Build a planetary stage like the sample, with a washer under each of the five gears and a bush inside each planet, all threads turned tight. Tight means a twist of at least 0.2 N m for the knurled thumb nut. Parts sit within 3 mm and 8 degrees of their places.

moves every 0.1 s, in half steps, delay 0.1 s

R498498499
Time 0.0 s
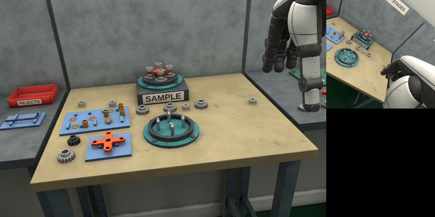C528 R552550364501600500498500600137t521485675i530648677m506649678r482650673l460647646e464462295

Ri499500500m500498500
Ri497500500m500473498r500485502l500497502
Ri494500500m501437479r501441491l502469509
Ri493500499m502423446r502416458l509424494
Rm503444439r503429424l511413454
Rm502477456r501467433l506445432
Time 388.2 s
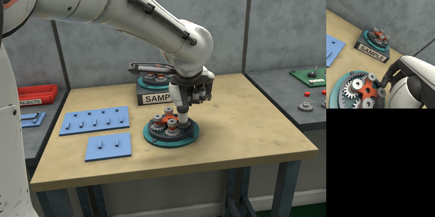C528 R509600421501600507514493599017t522539654i525592656m509562595r486558583l469558575e464498299

Rm500500509r500499504l501498508
R499498498500492500500m499501506r500500503l501499506
R499500498498478501500r500501504
R502500499500468500500m500500502r500501504
R502498501500466500500r500500503l500500501
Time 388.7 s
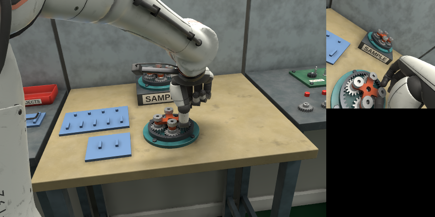C528 R508600421501600506503494600016t523540654i524593656m509562604r486558591l470556584e465499300

R500496500501466502500m500500501r500499502
R500498500501466502500
R500498500501466502500
R502498499501466502500
R502500499501476502500
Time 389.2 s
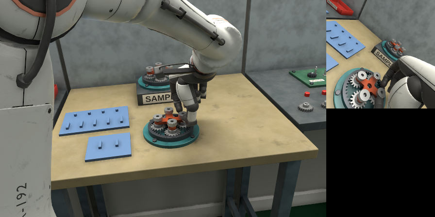C528 R508600422499600506471494595016t523540654i524593656m509562605r486557593l470556584e471501306

hold
R499498498500498500500
hold
hold
Rt501505500i500495500
hold
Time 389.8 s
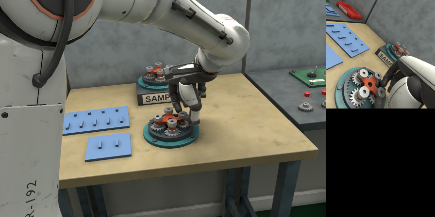C528 R509600422498600506463494593016t523540654i524593656m509562605r486557593l470556584e473502309

hold
Rt500497500i500495500
Ri501495500
Ri501495500
Rt501505499i501495498
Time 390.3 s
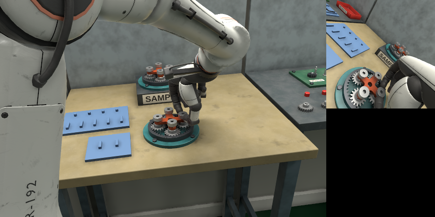C528 R509600422498600506463494593012t524541654i525587657m509562605r486557593l470556584e473502309

Rt502516495i502487493m500500496r500501497l501500497
Rt503525490i504479487m500500495r500500496l501501496
Rt503524489i505477486r500500496
R499498498500506500500t503525489i505476487m500500495r500500496l501501496
R499496498500516500500m500500496r500500496
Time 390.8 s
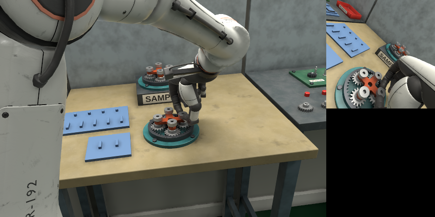C528 R509600422498600506463494593007t524545653i525585656m509562601r486557590l470557581e473502309

R499496498500522500500m500500496r500501496l500501497
R499498498500524500500m500500496r499501496l500501497
R499498498502524499500
R499498498502524499500t507524488m500500496r499501496l500501497
R499498498500518500500i505476486m500501496l500501497
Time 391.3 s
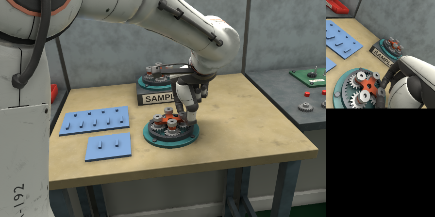C528 R509600422499600507483493598007t521546654i525585656m509562594r486558584l470558576e469500304

R499498498499512498500
R498498499499510498500m500502498r500502498l500501498
R498498499500508500500
R498498499500508500500
R498498499500508500500m500500499r500502499
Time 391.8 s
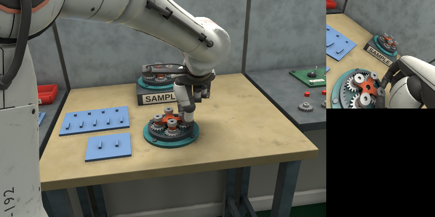C528 R509600421500600506493494600008t521546654i526585656m509564590r486560580l469560572e467499303

R498498499500512500500
R498498499499518498500
R498498499499522498500
R498498499502524499500
R499498498502518499500
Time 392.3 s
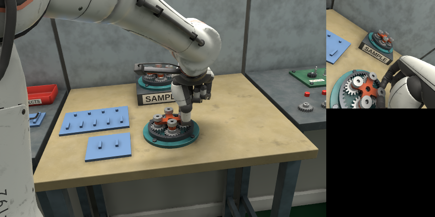C528 R509600421501600506509494599007t520546654i526584656m509564589r486561579l469560572e465499300

Rt510525488i504478487
R499498498
hold
Rt510524489i503478488
Rt505512495i501489495
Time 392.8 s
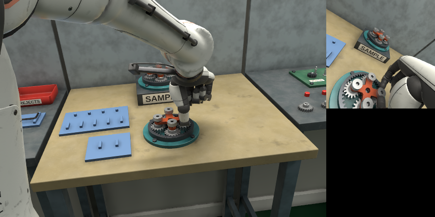C528 R509600421501600507514493599007t520546653i527584656m509564589r486561579l469560572e464498299

Rt499500500i499500500
Rt499499500i497501500
Rt500499500i499501500
Rt501498499i499501499
Rt501497500i499503499
Rt503495501i499507500m500498507r500499502l500499502
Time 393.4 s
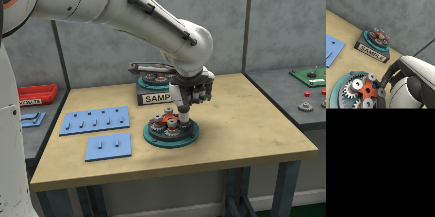C528 R509600421501600507514493599011t519543654i526587657m509564589r486561579l469560572e464498299

Rt504497501i499507500m500497510r500497509l501497507
Rt504500500i499504500m500499512r500498506l501498505
Ri499500500m500500509r500498509l501498507
R499498498500492500500t501501500m500501506r500499507l500500504
R499498498498480501500l500500504
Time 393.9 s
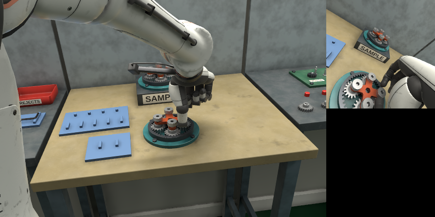C528 R509600421501600507514493599016t523540654i524593656m509562603r486558589l469557580e464498299

R500498500498472501500m500500502l500500502
R502498499500470500500t501500500r500500501l501500502
R500498500502470501500l501499501
R500498500502468501500l501499501
R502498499501468502500l500499501
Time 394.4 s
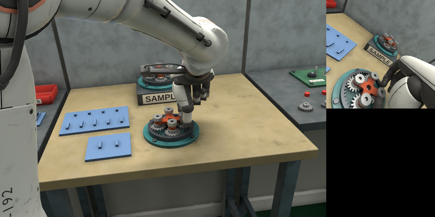C528 R508600421500600507487493599016t524540654i524593656m509561605r486558593l470556583e469500304

R502498499501470502500l500499501
R502498499501478502500
hold
R499500498
hold
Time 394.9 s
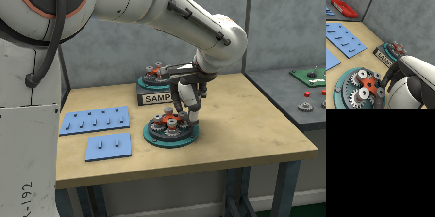C528 R509600422498600507468493594016t524540654i524593656m509561605r486557593l469555584e472501308

hold
Rt500505500i501495500
hold
Ri501495500
Rt500498500i500495500
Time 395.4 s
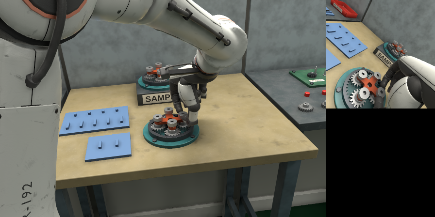C528 R509600422498600506468493595011t524543655i525589656m509561605r486557593l469555584e472501308

Rt500497500i500495500
Rt500504498i500495498m500500499
Rt502515494i503487492m500500496r500500496l501501497
Rt503524489i505479487m500500495l501501496
R499498498500506500500t503520491i504481489m500500495r500500496
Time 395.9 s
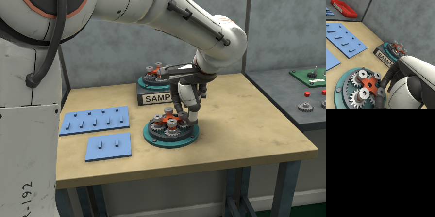C528 R509600422498600506468493595008t524544654i526586656m509561603r486558591l470556583e472501308

R498496499500514500500t502521492i501480490m500500495r500500496l501501496
R495496497499518498500t503523490i499478488m500500496r500500496
R499496498499520498500t504524489i503477488m500500496r500501496l501501497
R502498499500520500500m500500496r499501496l500501497
R502496499502522499500m500500496r499501496l500501497
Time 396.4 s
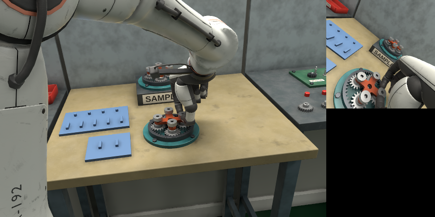C528 R508600421499600506482494598007t522545654i527585656m509562595r486558585l470557577e469500305

R502496499501522498500m500500496r499501496l500501497
R502498499499520498500
R501498498500520500500t506524488m500502497r500502497l500501498
R502496499500522500500
R504498499499522498500
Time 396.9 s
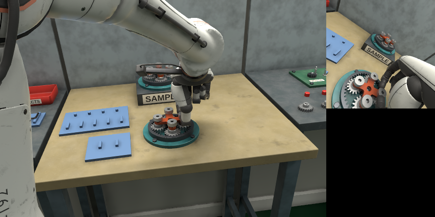C528 R508600421500600506504494600007t521546653i528584656m509563589r486560580l469559573e466499301

R504498499499522498500t508524489r499502499
R504496499502516499500
hold
R502498499500502500500
Rt509524488
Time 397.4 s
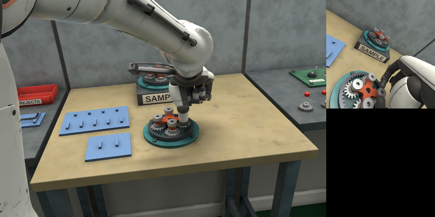C528 R508600421501600507514493599007t521546654i528584656m509564589r485561579l469559572e464498299

Rt509523489
Rt504512495i500489495
Rt499500500i500499500
Rt499499500i500501500
Rt500499500i501502500
Rt501499499i500502499
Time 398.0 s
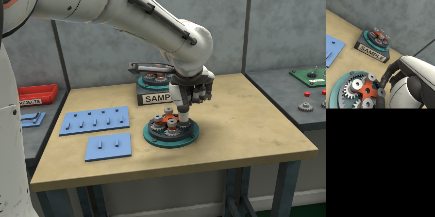C528 R509600421501600507514493599011t520543654i528586656m509564589r485561579l469559572e464498299

Rt501498500i500503500
Rt502495501i499507500m500499507r500500504l500500503
Rt503495501i498505501m500499508r500499506l501497507
Rt502498500i497503500m500500508r500498505l500498505
Rt502501500m500500508r500497509l501497507
R499498498500492500500t501502500m500499508l501499506
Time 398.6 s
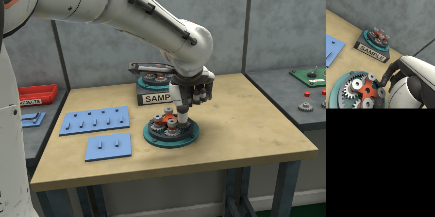C528 R509600421501600507515493599018t523538655i526593657m509563597r485560585l469557578e464498299

R499500498500478500500r500498506l502498504
R499500498500470500500r500500503l501500502
R500498500500468500500r500500502l501500501
R500496500500468500500
R502498499501468502500m500500501
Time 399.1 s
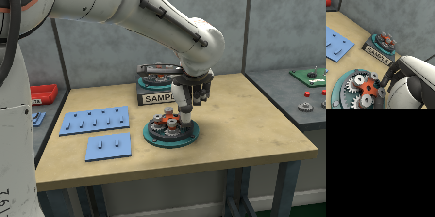C528 R508600421501600506495494600016t524540655i525593656m509561605r486558593l470555584e467499302

R502498499501470502500
R502500499501468502500
R500498500501476502500
hold
hold
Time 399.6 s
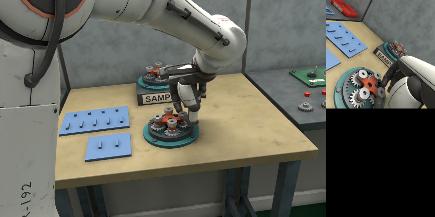C528 R509600422499600507467493594016t524540655i525593656m509561606r486558594l470555584e472501308

hold
Rt500503500i500497500
Rt500505500i500495500
hold
Rt500498500i500495500
Ri500495500
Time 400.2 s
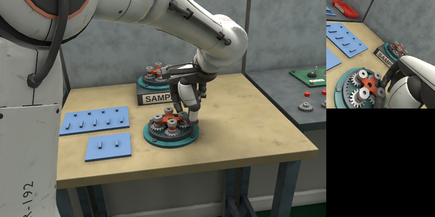C528 R509600422498600506467493594011t524543655i525589656m509561606r486558594l470555584e472501308

Ri500498500
R499500498t501510496i502491495m500500498r500500498l500500498
Rt502519493i503484491m500499495r500500496l501500496
Rt503521491i504482489r500500496
Ri503483491m500500495r500500496l501501496
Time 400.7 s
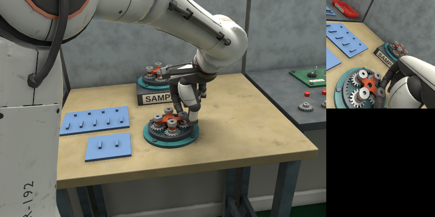C528 R509600422498600506467493594008t524544654i525585656m509561603r486557592l470555583e472501308

R499496498500502500500t503521491i504480489m500500495r500500496l501501496
R499496498500508500500t503523490i504478488r500501496
R499496498500514500500m500500496r500501496l500501497
R499498498500516500500t504525489i504476487m500500496r500501496l500501497
R499498498499516498500m500500496r500501496l500501497
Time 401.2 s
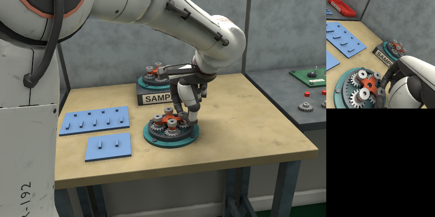C528 R509600422498600506473494596006t523545653i526585655m509561595r486558585l470557576e471501306

R499496498499516498500m500501496r500501496l500501497
R499498498502516499500
R500498500502514499500m500502498r499502498l500501498
R499498498500508500500
R499498498500506500500t507525488m500502498r499502499
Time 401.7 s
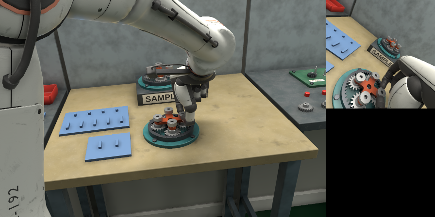C528 R508600422500600506486494599007t521545654i526585656m509563590r486560580l469559572e468500304

R502498499500506500500
R500498500500506500500
R499498498500508500500
R499498498500512500500
R499498498500514500500
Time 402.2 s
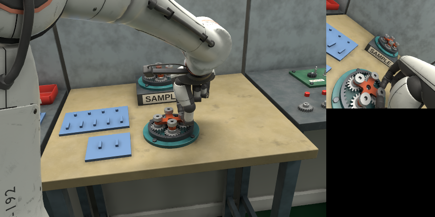C528 R509600421500600506491494599008t522545654i526585656m509564589r485561580l469559572e468500303

R499498498500516500500t507523490i504479489r500501499l500501500
R499498498499518498500t506519492i503482492
R499498498499516498500t507521491i503480490
R498498499500514500500t507524489i503478488
R499500498500510500500t508525488i505477487
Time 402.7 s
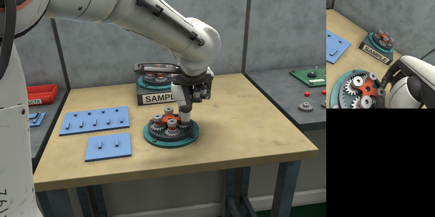C528 R509600421501600506507494600008t522545654i525584656m509564589r485561579l468560572e465499300

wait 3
R499498498t506518492i503484492
Rt502505498i501495498
Rt500499500i500500501
Rt500499500i500501500
Rt501499500i500501500
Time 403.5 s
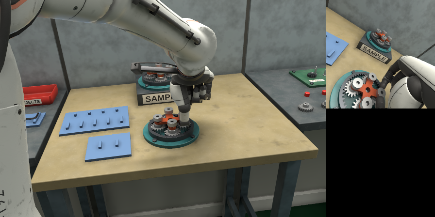C528 R509600422501600506509494599010t521543654i525586657m509564589r485561579l468560572e465499300

Rt501498500i500502499
Rt501494501i499507499m500499503r500499502l500499502
Rt501487501i498515499m500498509r500498506l500499504
Rt496486510i496518507m500497511r501495507l501498506
Rt498489511i497511509m500498510r500498508l502497508
Rt496496508i498506509m499500507l501499505
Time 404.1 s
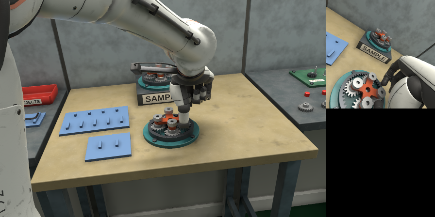C528 R509600421501600506510494599032t520529660i522604660m509561599r486558586l468558577e465499300

Rt500499502m499501505r500500506
Ri500501502r500500503l500500502
Rt501499501m500500502r500500503
Rt502499501r500500502l501500502
Rt502499500l501500502
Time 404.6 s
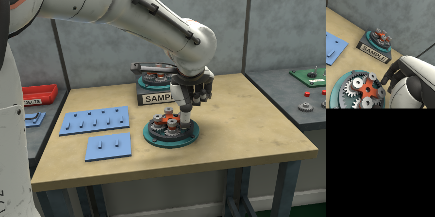C528 R509600421501600506510494599037t519527665i521607667m508562605r486558592l469557582e465499300

R499498498l501499501
Rl500499501
R499490498l500499501
R499470498
R501446498
R509422493
